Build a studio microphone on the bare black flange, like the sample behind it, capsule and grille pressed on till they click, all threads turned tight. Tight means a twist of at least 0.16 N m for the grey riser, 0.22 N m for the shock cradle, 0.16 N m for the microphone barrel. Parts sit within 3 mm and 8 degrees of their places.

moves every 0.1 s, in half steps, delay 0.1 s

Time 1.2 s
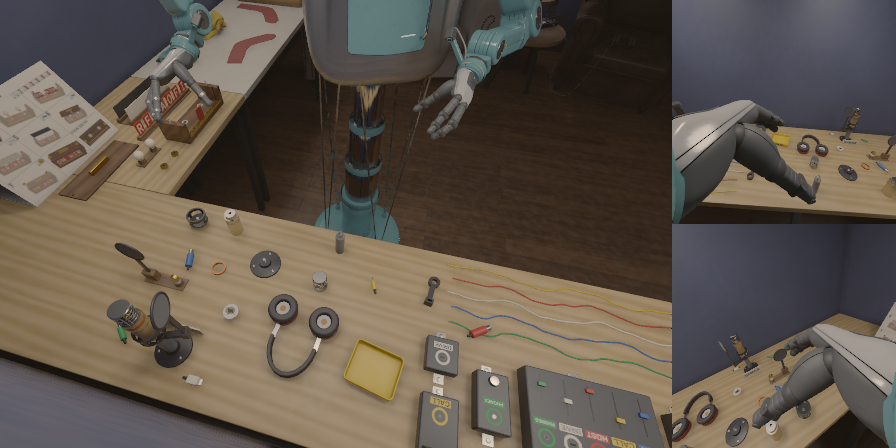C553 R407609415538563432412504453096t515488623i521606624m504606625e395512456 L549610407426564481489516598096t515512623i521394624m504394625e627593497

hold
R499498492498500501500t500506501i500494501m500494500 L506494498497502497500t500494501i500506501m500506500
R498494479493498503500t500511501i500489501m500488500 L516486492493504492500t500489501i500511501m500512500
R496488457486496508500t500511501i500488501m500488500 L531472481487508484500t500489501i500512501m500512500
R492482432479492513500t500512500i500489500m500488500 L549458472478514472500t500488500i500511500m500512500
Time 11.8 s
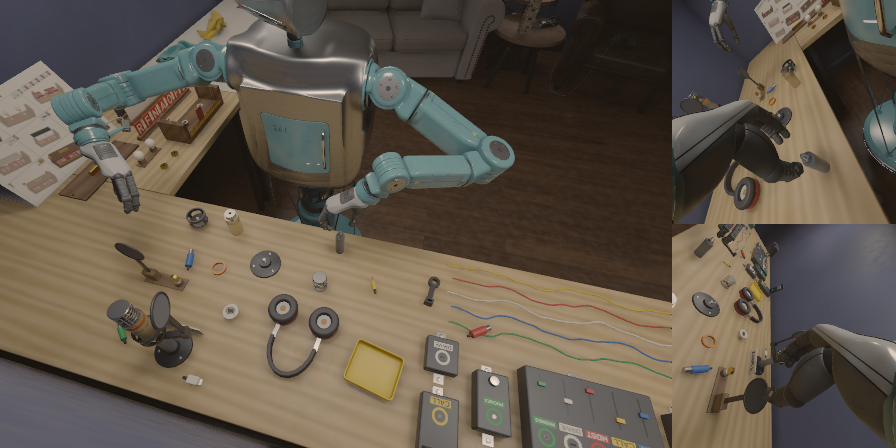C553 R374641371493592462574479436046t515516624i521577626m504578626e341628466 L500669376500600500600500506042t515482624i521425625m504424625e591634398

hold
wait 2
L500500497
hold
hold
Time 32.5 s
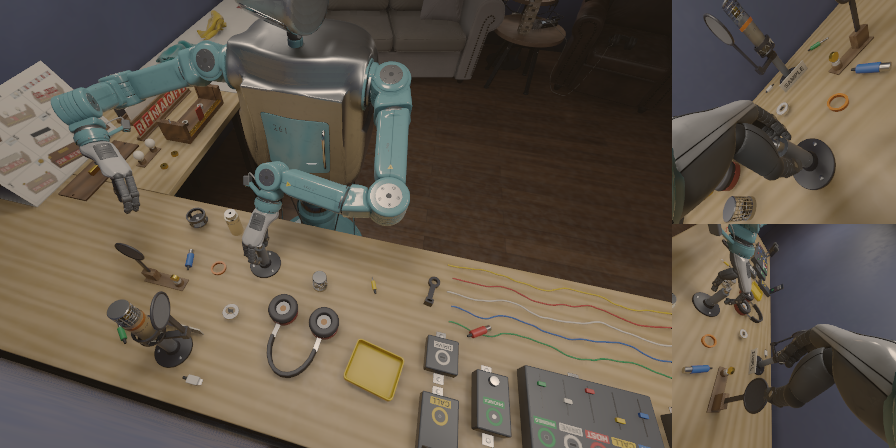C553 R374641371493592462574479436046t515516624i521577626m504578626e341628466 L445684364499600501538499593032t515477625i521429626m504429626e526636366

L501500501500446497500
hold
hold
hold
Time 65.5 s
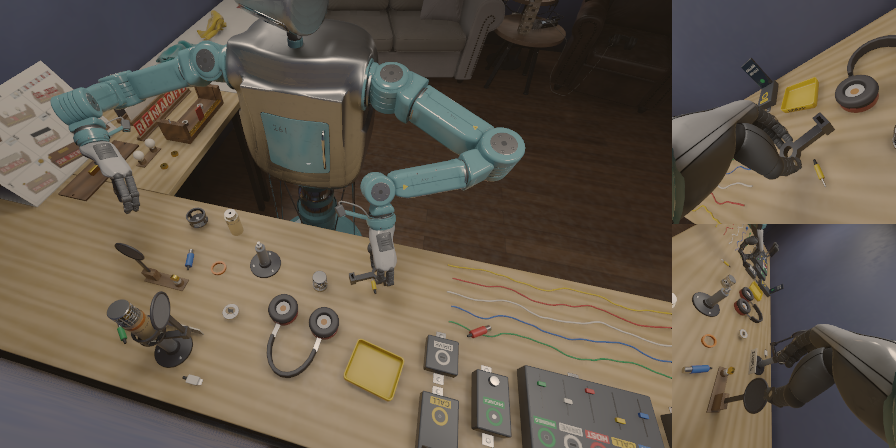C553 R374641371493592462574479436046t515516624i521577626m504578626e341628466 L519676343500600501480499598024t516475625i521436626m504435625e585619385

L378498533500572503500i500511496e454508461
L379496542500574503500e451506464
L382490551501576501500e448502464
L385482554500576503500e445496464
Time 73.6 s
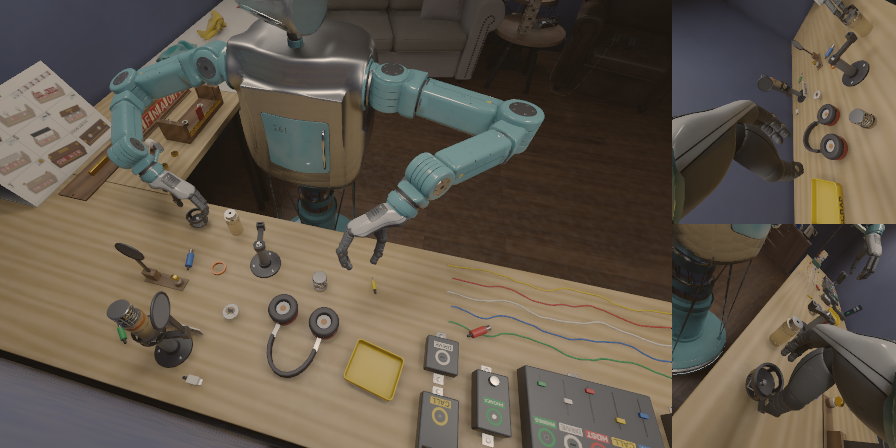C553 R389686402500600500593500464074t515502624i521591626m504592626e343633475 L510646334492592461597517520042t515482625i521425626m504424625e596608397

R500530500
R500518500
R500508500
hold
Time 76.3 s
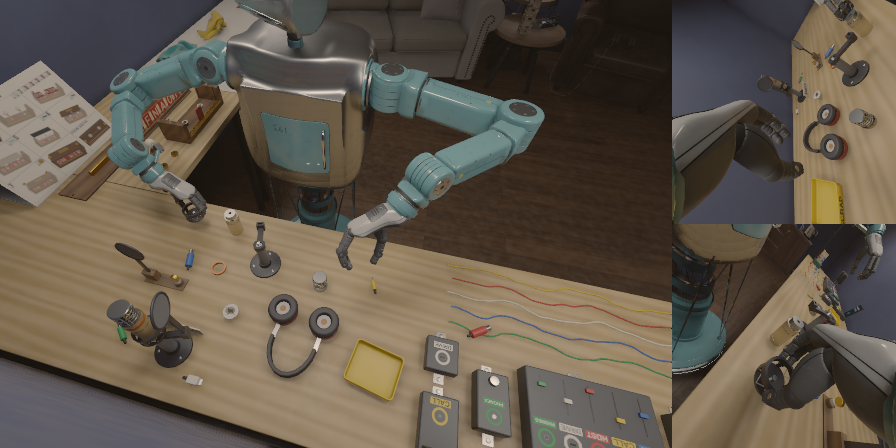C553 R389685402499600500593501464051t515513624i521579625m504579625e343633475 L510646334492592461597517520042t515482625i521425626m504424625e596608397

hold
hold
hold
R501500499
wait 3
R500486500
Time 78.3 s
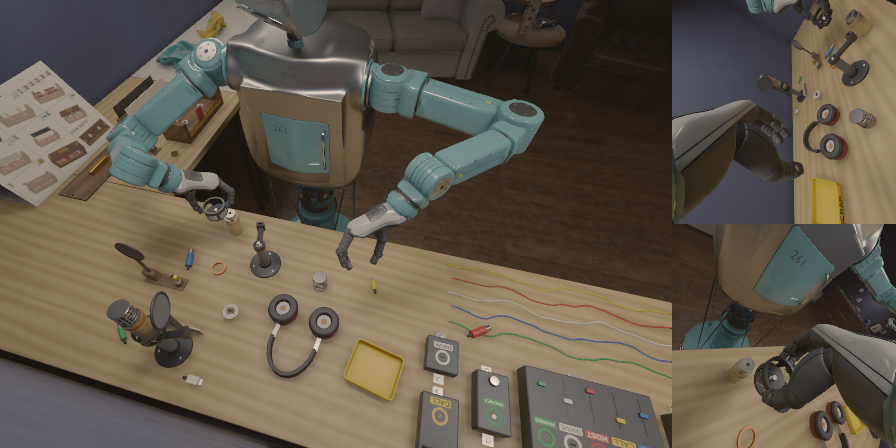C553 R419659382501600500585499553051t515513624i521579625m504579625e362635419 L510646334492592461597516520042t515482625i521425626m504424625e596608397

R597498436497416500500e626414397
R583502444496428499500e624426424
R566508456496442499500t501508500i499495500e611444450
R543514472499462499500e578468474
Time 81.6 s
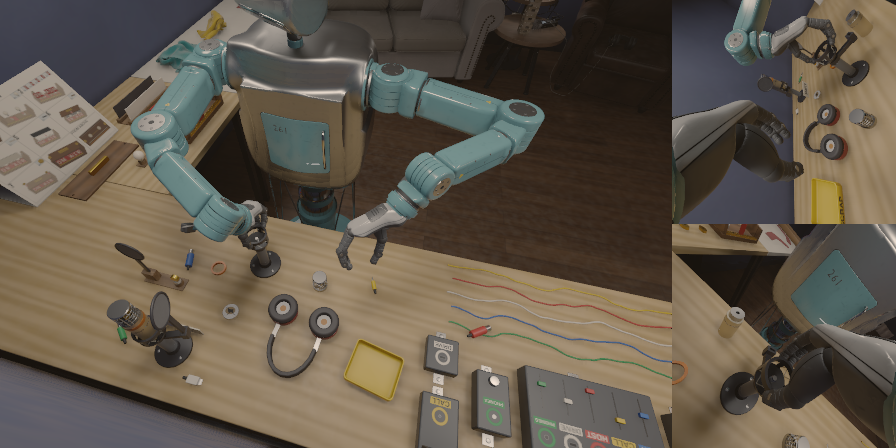C553 R445665365502600499522501598051t515512624i521578625m504578625e399613394 L510646334492592461597517520042t515482625i521425626m504424625e596608397

R501500501500542500500t501516498i500492499m501494499
R501502501500572500500e438506519
R501502501500594500500i500492499m500494499
R503500503501604499500e406504539
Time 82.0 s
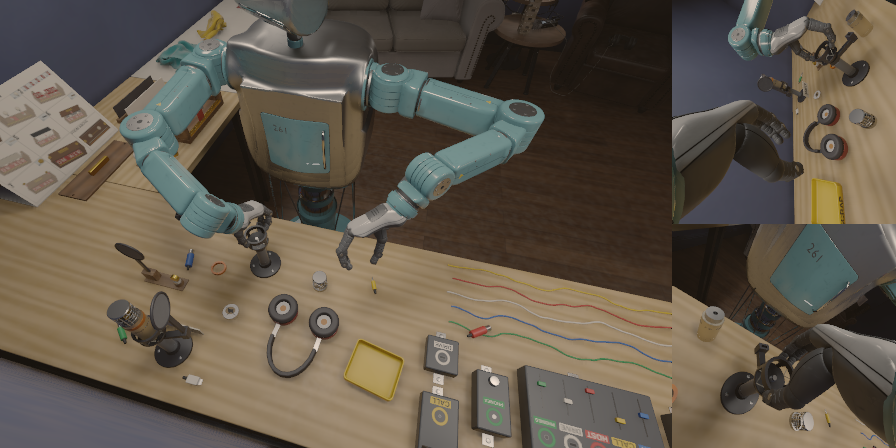C553 R445665365500600498556502583050t515513624i521578625m505578625e392614396 L510646334492592461597517520042t515482625i521425626m504424625e596608397

R503500500500608497500
R503500500500608500500
R503500500500606500500e429478547
R504502499499598499500
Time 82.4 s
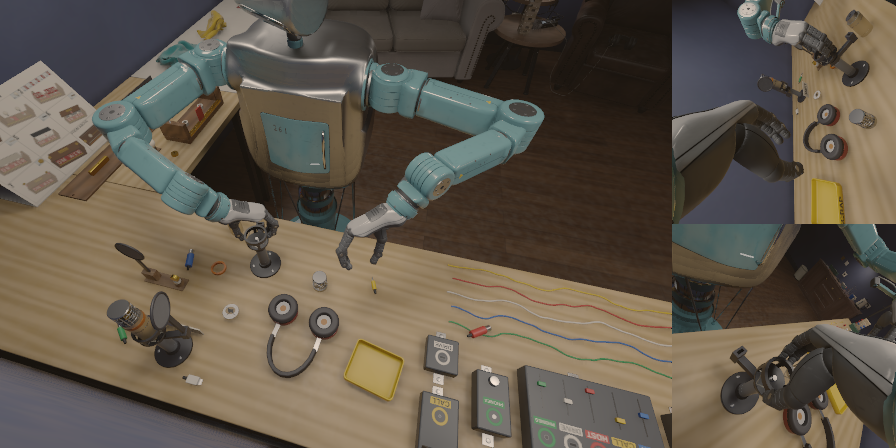C553 R446665365499600498598502519050t515513624i522578625m504578625e373614405 L510646334492592461597517520042t515482625i521425626m504424625e596608397

R503502497499590499500t503516498i499492499
R501500499501586499500
R501500499501582499500
R501502499501580499500
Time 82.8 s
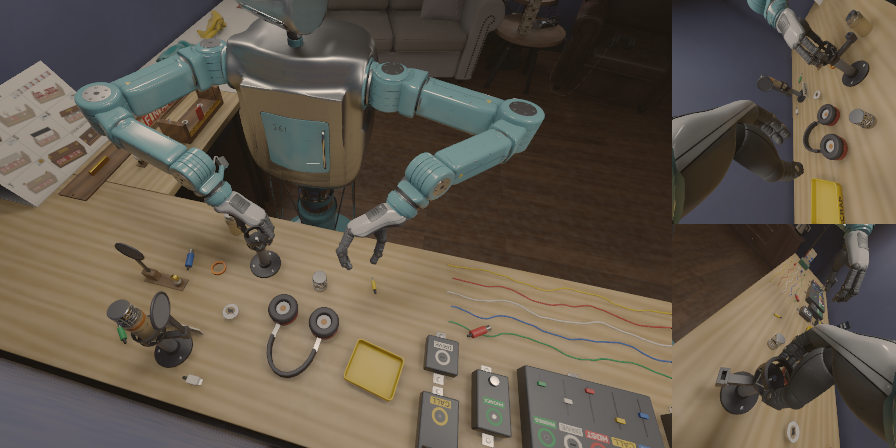C553 R446665364498600499589501455050t516513624i521578625m504578625e364607411 L510646334492592461597517520042t515482625i521425626m504424625e596608397

R501502499500584500500
R503502497500590500500
R501502496500598500500
R501500496501604499500
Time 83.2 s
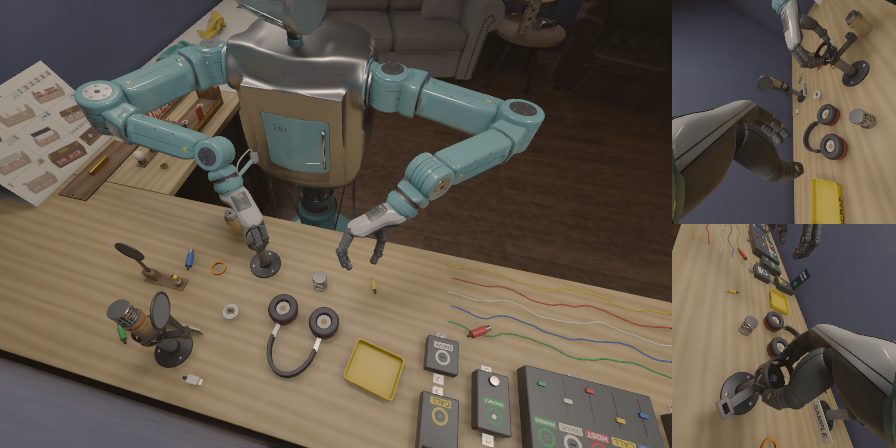C553 R446665364498600500546501411050t515513624i521578625m504578625e366605410 L510646334492592461597516520042t515482625i521425626m504424625e596608397

R500502494500608500500e574510450
R499502496501608501500
R499500496501610501500e590510454
R497502497501610501500e595484460
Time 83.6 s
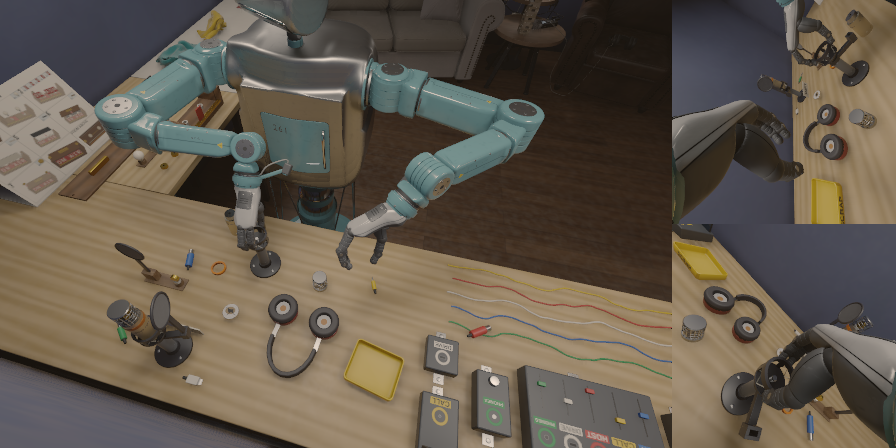C553 R446665363500600502471501404050t515513624i521578625m504578625e379608401 L510646334492592461597516520042t515482625i521425626m504424625e596608397

R497502497501608501500e595450469
R496502499503608503500e596434478
R497500500501586501500e578448488
R499500499501544501500
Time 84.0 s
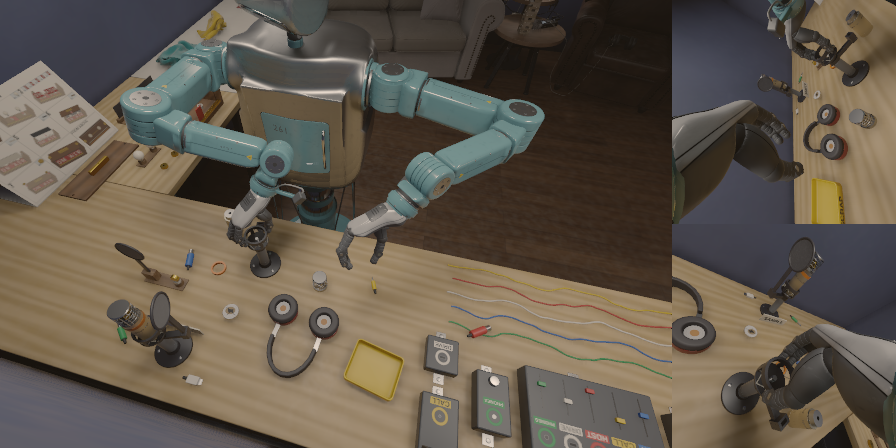C553 R446665363500600502413501451050t515513624i521578625m504578625e398600394 L510646334492592461597517520042t515482625i521425626m504424625e596608397

hold
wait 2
Rt501508500i500496500m500497500
Rt500499500i500499500m500499500
R500500500500490500500i500501500m500501500
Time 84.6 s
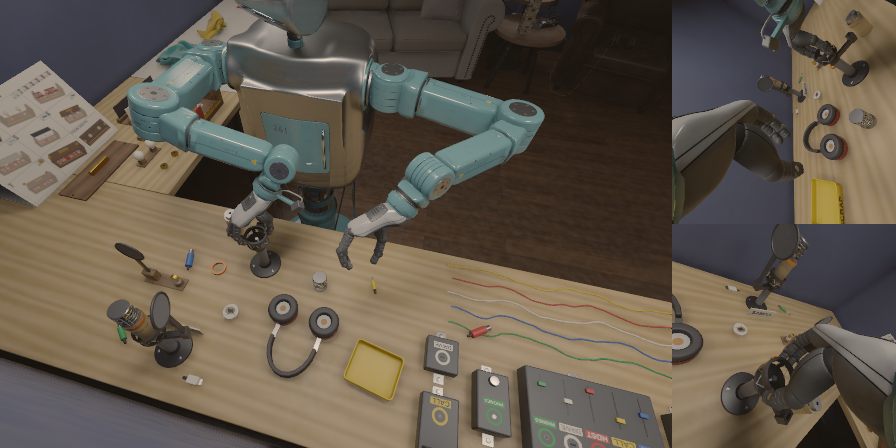C553 R446665363500600502408501461051t515512624i521578625m504578626e403597394 L510646334492592461597517520042t515482625i521425626m504424625e596608397

R500502500500476500500t500499500i500502500m500502500
R501502501500442500500t500499500i500503500m500503500
R504500501500410500500t500498500i500503500m500503500e449474516
R503498503500394500500t500495500i500506500m500506500
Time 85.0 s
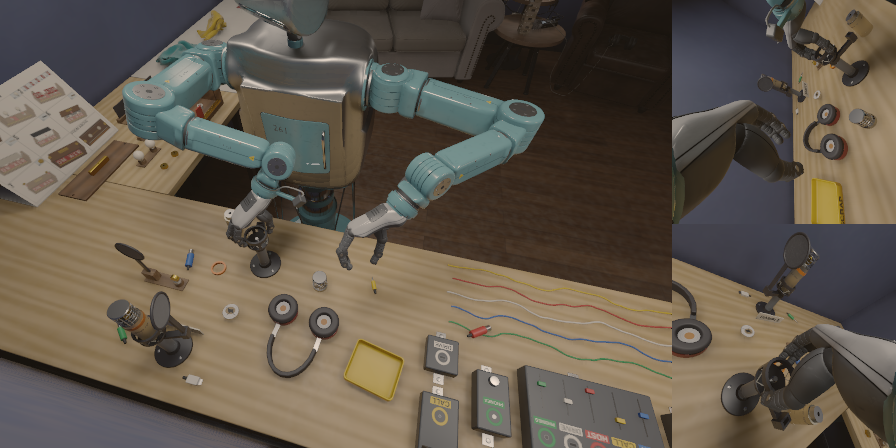C553 R446665363500600501418501442055t515510624i521580625m504580626e399596394 L510646334492592461597517520042t515482625i521425626m504424625e596608397

R503500503500392500500t500497500e419478532
R500500503500392500500t500499500
R501500504500390500500t500501500e412492544
R501500504501390499500
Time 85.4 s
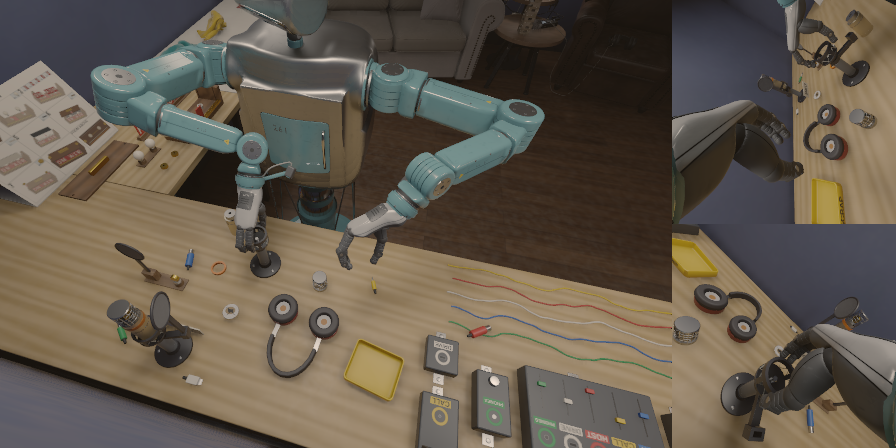C553 R446665363499600501483501401064t515506624i521585625m504586626e383591401 L510646334492592461597517520042t515482625i521425626m504424625e596608397

R500500503501394499500e436492543
R499498501500412497500
R499500501500430497500e488470520 Le501500501
R499500499501438499500
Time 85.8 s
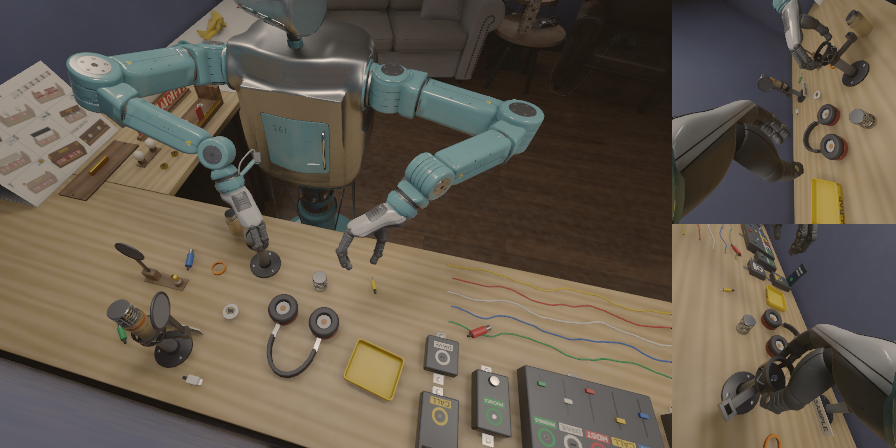C553 R446665365498600500555501416064t515507624i521585625m504586626e370589409 L510646334492592461597517520042t515482625i521425626m504424625e596608397

R500498497500442500500e500490503 Le499500499
R500498497499444499500e482536501
R497500500499444499500
R496502501500442500500
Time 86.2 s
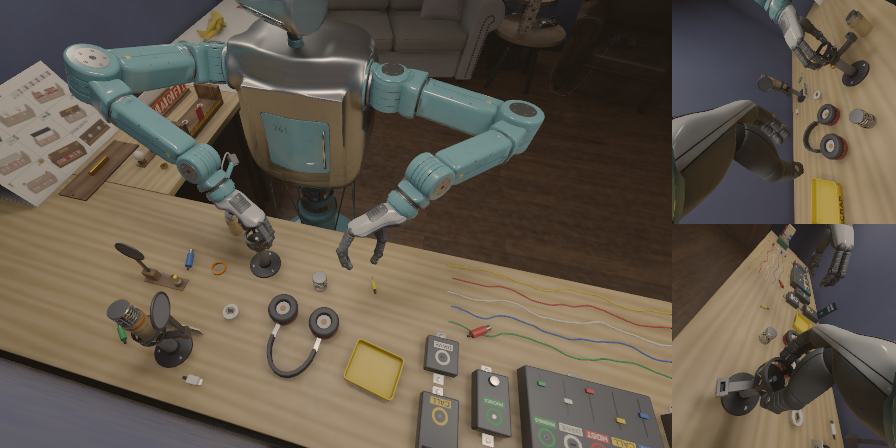C553 R446665364499600500585501447064t515507624i521585625m504586626e369588410 L510646334492592461597517520042t515482625i521425626m504424625e596608397

R499500501500434500500
R500500503500420500500
R499502501500406500500e537556466
R497502500500396500500
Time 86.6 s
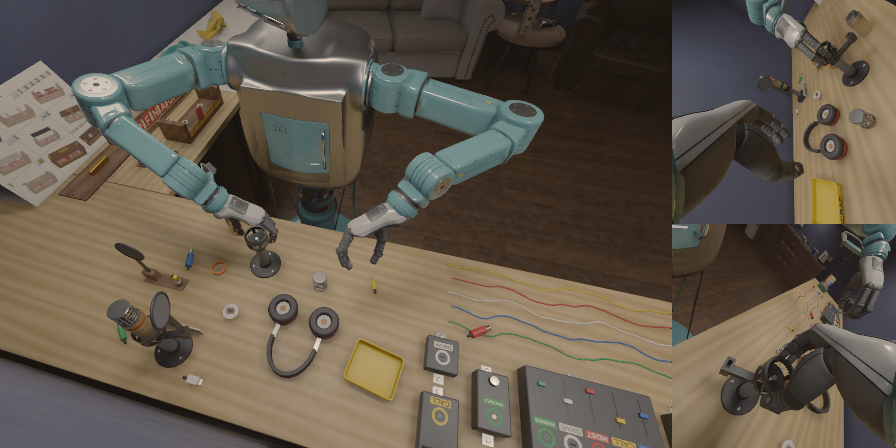C553 R446665365499600500600501493064t515507624i521585625m504586626e368603408 L510646334492592461597517520042t515482625i521425626m504424625e596608397

R497500500500392500500e578526451
R497500500500390500500
R499500499500390500500e602504456
R499502499499390501500
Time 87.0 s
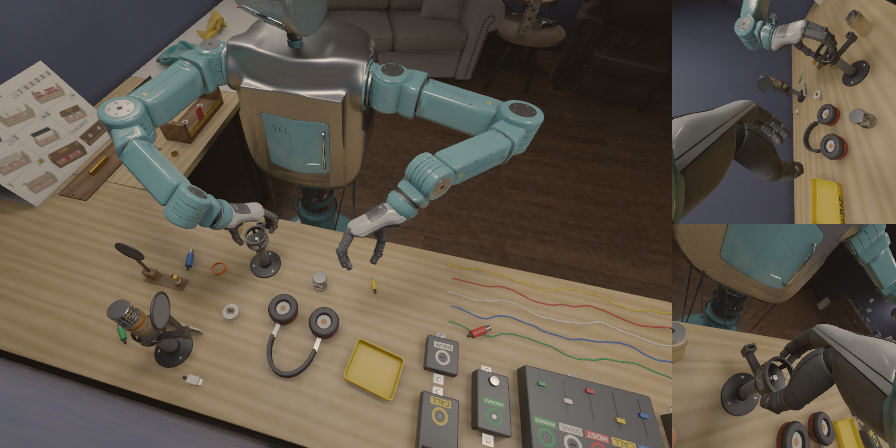C553 R445665365501600500576499565064t515507624i521586625m504586626e383609399 L510646334492592461597516520042t515482625i521425626m504424625e596608397

R499500499499404504500
R499500499499442504500
hold
hold
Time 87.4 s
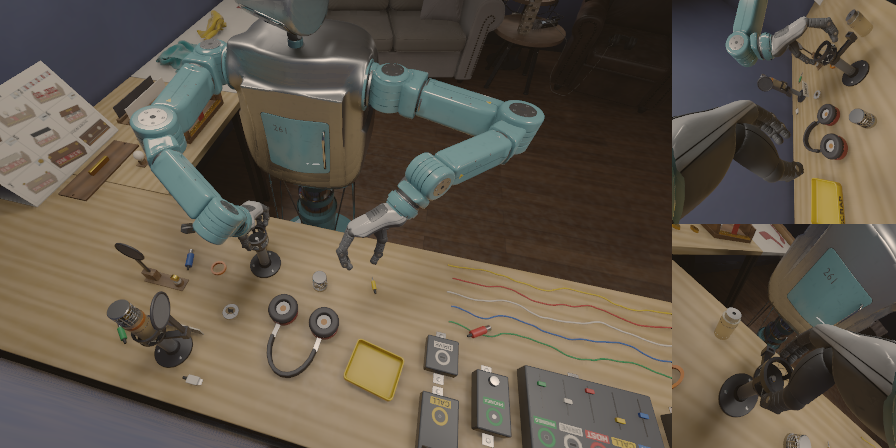C553 R445665365501600501525499597064t515507624i521586625m504586626e400610393 L510646334492592461597517520042t515482625i521425626m504424625e596608397

hold
Rt500504500i500496500m500496500
Rt500506500i500495500m500495500
Ri500495500m500495500
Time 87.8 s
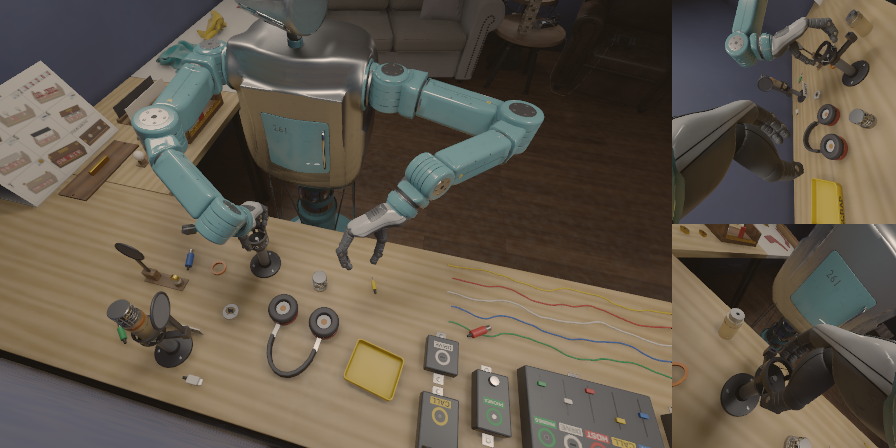C553 R445665364500600500521500598062t515508624i521585625m504585626e400610393 L510646334492592461597517520042t515482625i521425626m504424625e596608397

Rt500505500i500495500m500495500
Rt500499500i500495500m500494500
Ri500499500m500494500
Rt500504500i500498500m500499499
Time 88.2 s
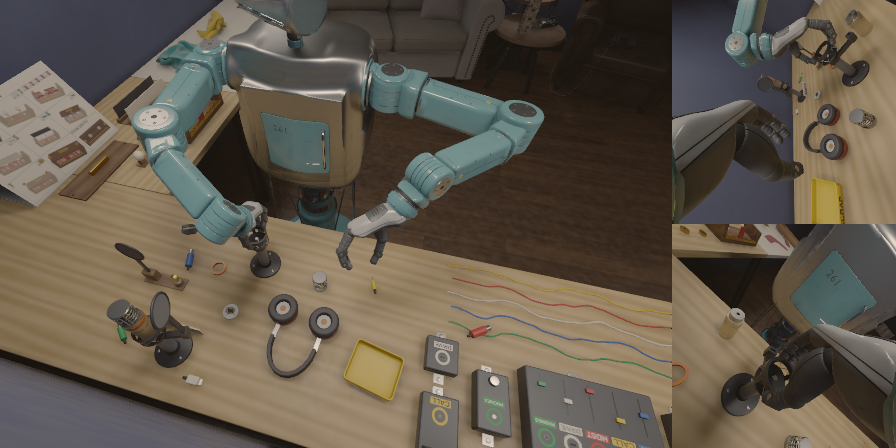C553 R445665364500600500521500598052t515511624i521579625m504579626e400610393 L510646334492592461597517520042t515482625i521425626m504424625e596608397

Rt500512499i500495499m500499499
Rt501517499i500492499m500497499
Rt501515498i500491499m500495499
R500500500500506500500t501515498i499490499m500493499
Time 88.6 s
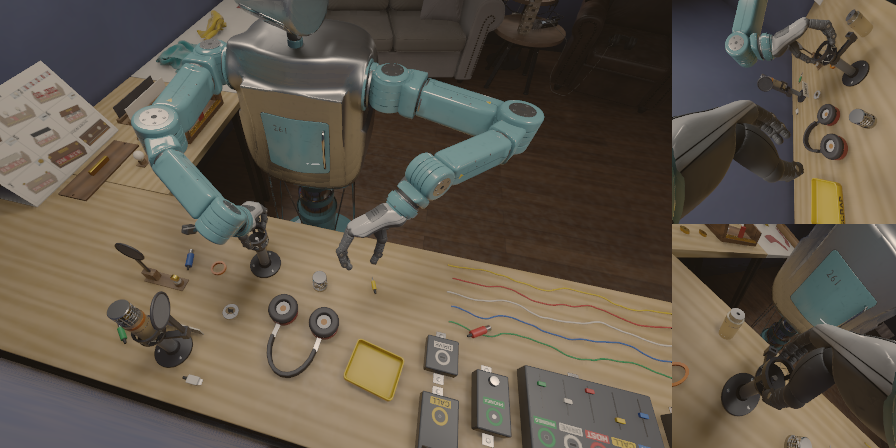C553 R445665364500600500521500598050t515514624i521578625m504579626e400610393 L510646334492592461597517520042t515482625i521425626m504424625e596608397

R501500501500528500500e477496505
R501500501500554500500
R501500501500580500500
R501500501500598500500e408498531
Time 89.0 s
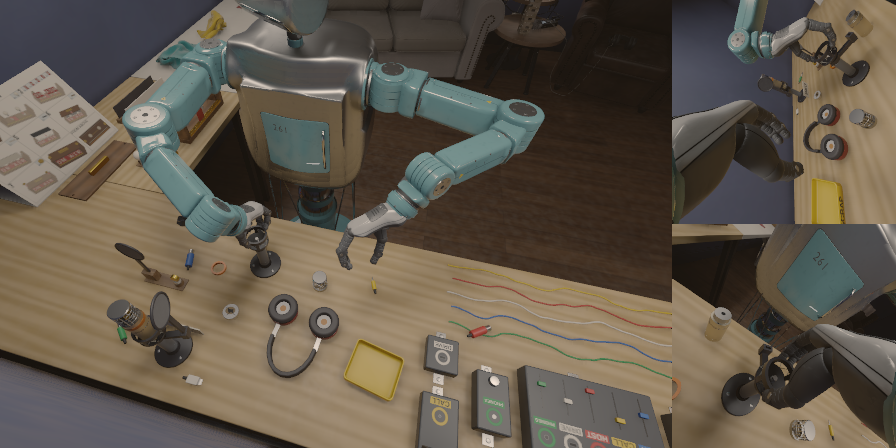C553 R445665365500600500547500588050t516513624i521578625m504579626e396609394 L510646334492592461597517520042t515482625i521425626m504424625e596608397

R503500500501604499500
R503500500501606499500e410484546
R503500500499606499500
R503500500499604499500e434458545
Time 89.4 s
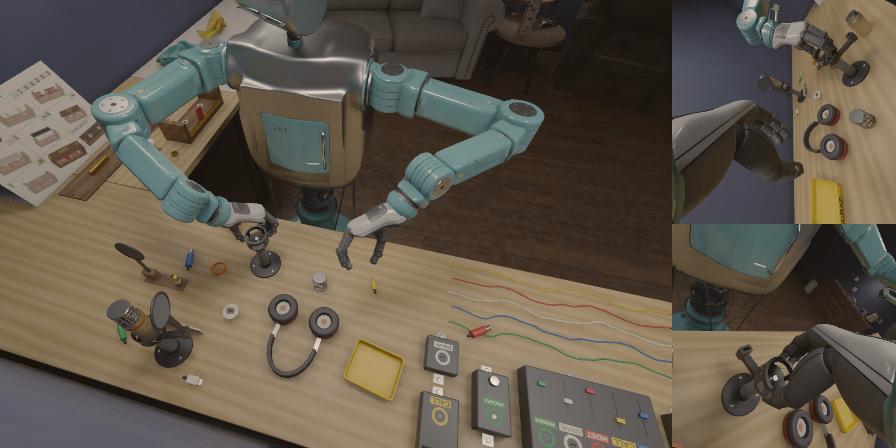C553 R446665365499600500595500531050t516513624i521578625m504579626e377608402 L510646334492592461597517520042t515482625i521425626m504424625e596608397

R501500499500594500500
R503500497500584500500e484422524
R503500497500572500500
R501500499500562497500e523412509
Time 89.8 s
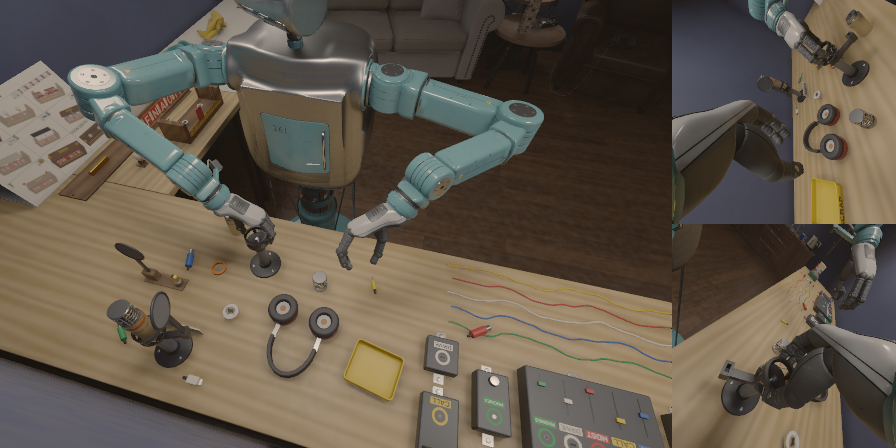C553 R446665365499600500594501466050t516513624i521578625m504579626e367596409 L510646334492592461597517520042t515482625i521425626m504424625e596608397

R500500497501554499500e531426503
R500500500503550500500t499516498e517468500
R500502500503556500500e490520498
R499502499500574500500
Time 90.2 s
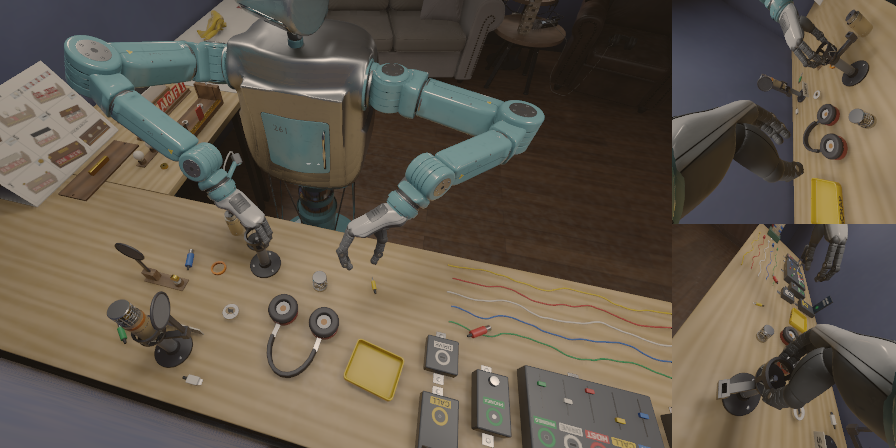C553 R446665365500600501574501433050t514513624i521578625m504579626e372583411 L510646334492592461597517520042t515482625i521425626m504424625e596608397

R500500497499590501500
R500500494500600500500
R499502496500606500500t502515498m501493498e557514458
R499500496500608500500
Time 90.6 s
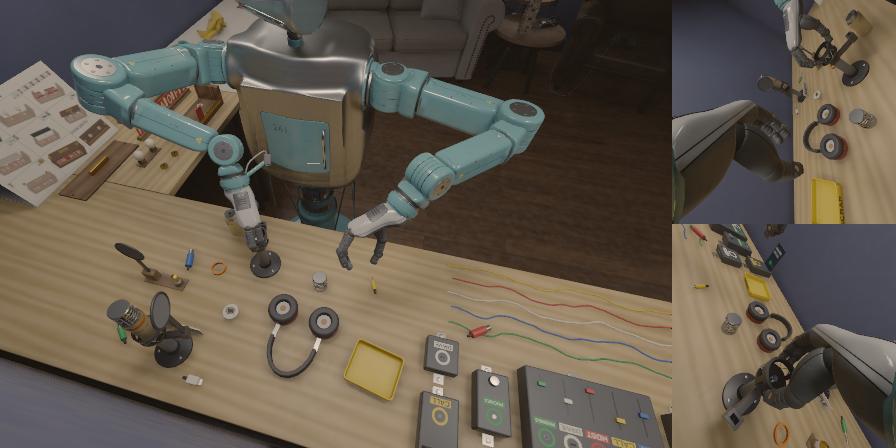C553 R447665364500600501518501402050t514514624i521578626m504579626e374590407 L510646334492592461597517520042t515482625i521425626m504424625e596608397

R499500496500608500500e584506457
R497500497500606500500
R497500497500606503500
R496500499501606501500e578524474
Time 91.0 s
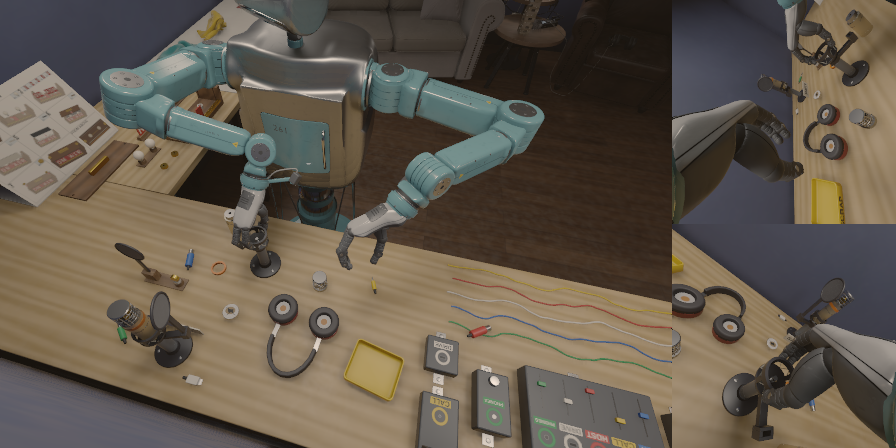C553 R446665363501600500444501417050t515513624i521578626m504579625e390592398 L510646334492592461597516520042t515482625i521425626m504424625e596608397

R497500500500600500500
R499500501499564501500
hold
hold
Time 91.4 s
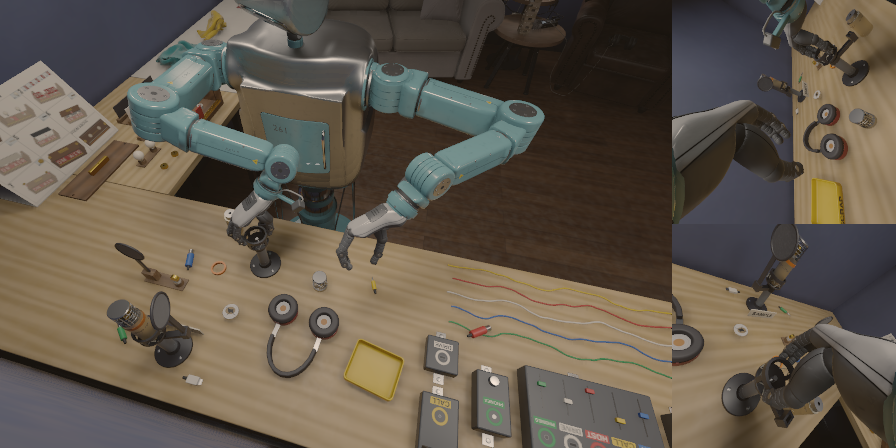C553 R446666363500600500408500462050t515513624i521578626m504579625e403597394 L510646334492592461597516520042t515482625i521425626m504424625e596608397

hold
Rt500508499i500495499m500497499
R500500500501496499500t499500500i500499500m500499500
R500500500501488499500t500499500i500501500m500501500
R500500500500476500500t500499500i500502500m500502500
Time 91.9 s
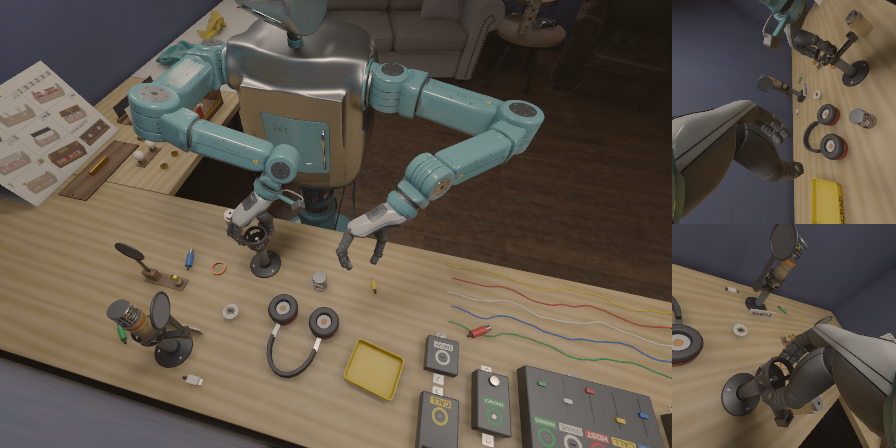C553 R446666363500600500408500461051t515513624i521578625m504579625e403597394 L510646334492592461597517520042t515482625i521425626m504424625e596608397

R501500501499442501500t500498500i500502500m500502500e467480510
R503500500500410500500t499497500i500503500m500503500
R501500501500394500500t499494500i500506500m500505500e425472526
R501500501500392500500t500497500
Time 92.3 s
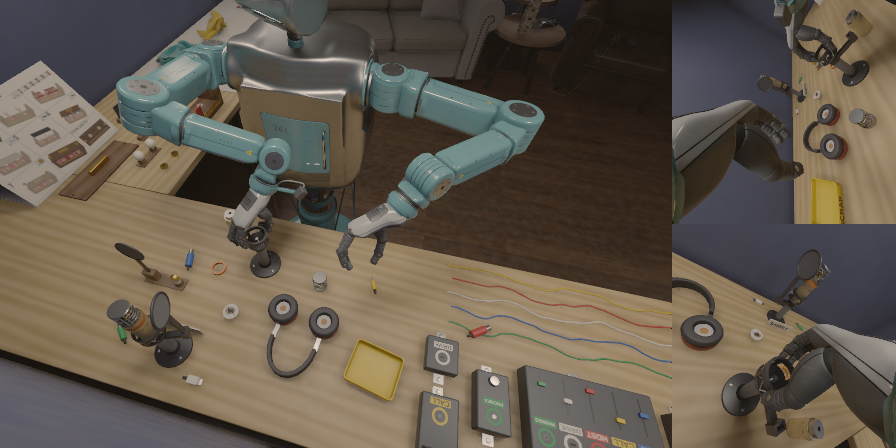C553 R446666363500600500431500428056t515510624i521581626m504582625e396594396 L510646334492592461597517520042t515482625i521425626m504424625e596608397

R501500501500392500500t500499500e412488539
R500500503501392499500
R500498503500390497500e419494549
R500500503500394497500
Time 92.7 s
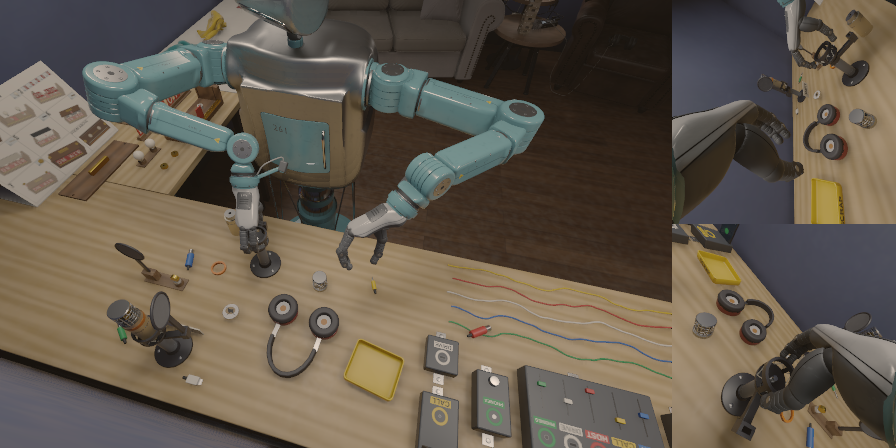C553 R446666364499600501503501400064t515507624i521586625m504586625e379591403 L510646334492592461597517520042t515482625i521425626m504424625e596608397

R499500501500414500500e464480529
R499500501500434500500e493466518 Le499496499
R500498500501442499500
R499498499500444497500
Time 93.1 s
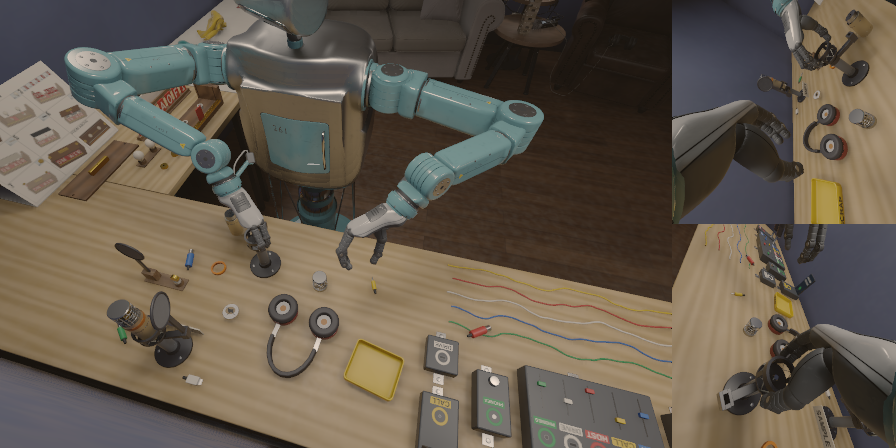C553 R446666365499600500563501422064t515507624i521586625m504586625e371587410 L510646334492592461597516520042t515482625i521425626m504424625e596608397

R500500497499446499500e492520500
R500500497499448501500
R499500501500448500500
R499500501500444500500
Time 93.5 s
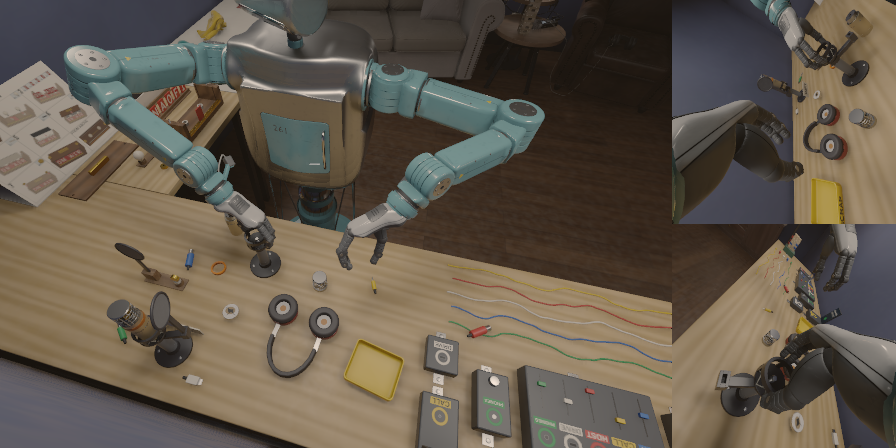C553 R446666364500600500588500452064t515507624i521586625m504586625e369589410 L510646334492592461597517520042t515482625i521425626m504424625e596608397

R497500503500430500500
R499500501500412500500
R499500501500398500500e549552461
R499502501499392499500
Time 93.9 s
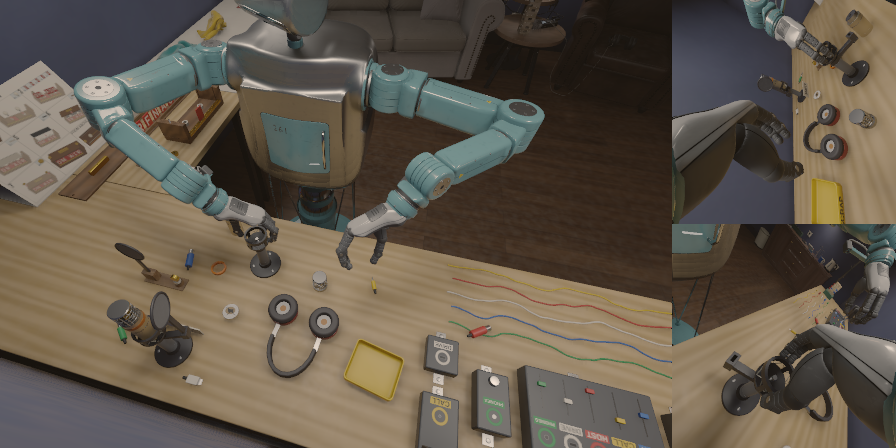C553 R446665365500600500600500501064t515507624i521586625m504586625e369604407 L510646334492592461597517520042t515482625i521425626m504424625e596608397

R497500500499390499500e585520453
R497500500499390501500
R499500499499390501500
R499502499499392501500e602496467
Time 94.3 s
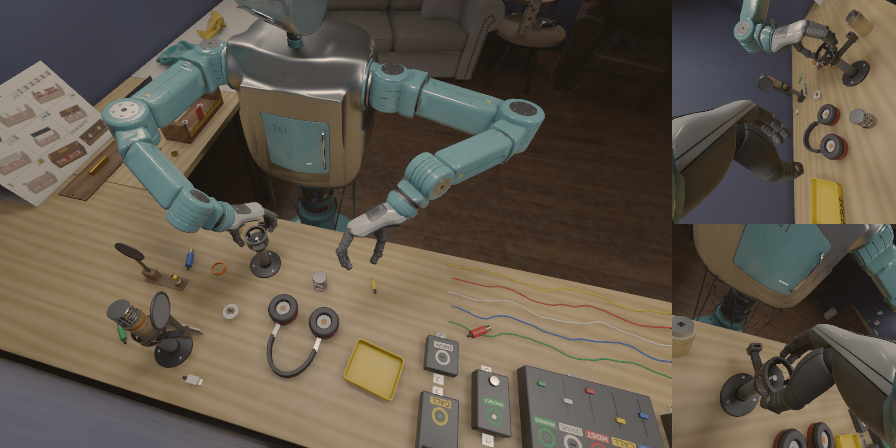C553 R445665365501600500569499572064t515507624i521586625m504586625e386609398 L510646334492592461597516520042t515482625i521425626m504424625e596607397

R497502497499422504500
R497500497499464504500
hold
hold
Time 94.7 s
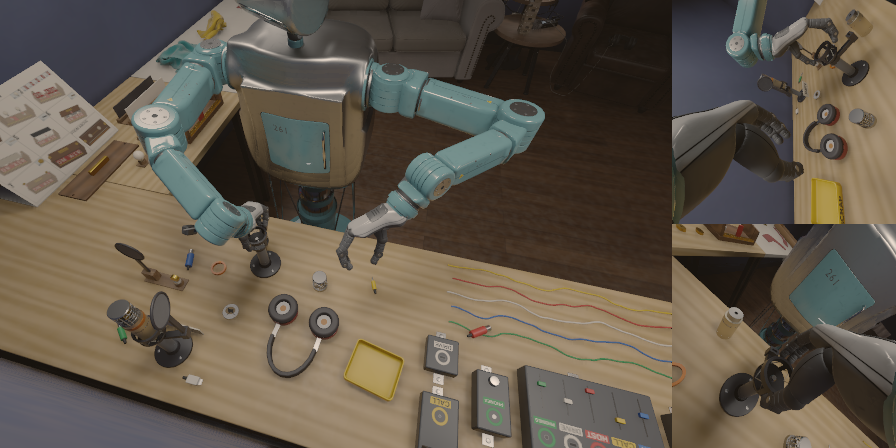C553 R445666365501600501521499598064t515507624i521586625m504586625e401609393 L510646334492592461597517520042t515482625i521425626m504424625e596608397

hold
hold
Rt500504500i500496500m500496500
R500500500t500505500i500495500m500495500
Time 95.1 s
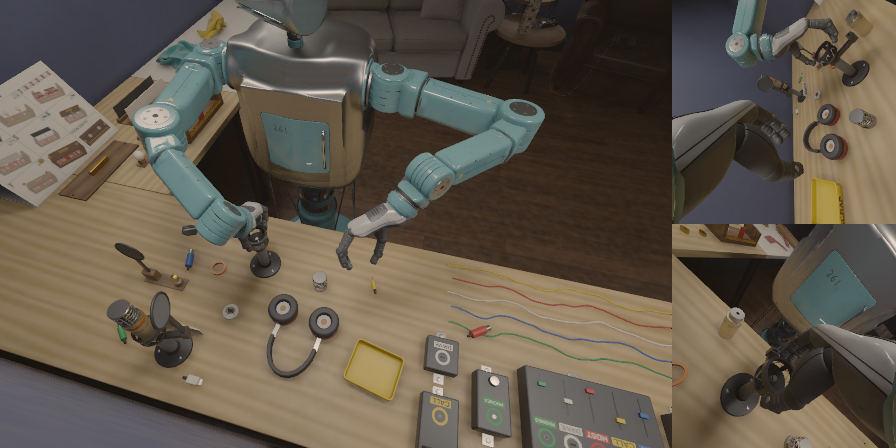C553 R445666364500600501521499598064t515507624i521586625m504586625e401609393 L510646334492592461597517520042t515482625i521425626m504424625e596608397

Rt500505500i500495500m500495500
Rt500505500i500495500m500495500
Rt500499500i500495500m500495500
Rt500499500i500499500m500499500
